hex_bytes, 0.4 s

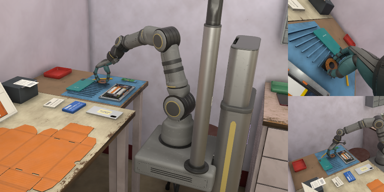R -187 545 1483, 0 100 2, -94 0 34, 37, tips 13 15 104, 18 63 105, 3 65 105. Base. Camera 581, 1 39 92, 100 -3 0

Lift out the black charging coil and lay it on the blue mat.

7FE80A877800800800BF17FF7F380A800800800800800800800800800
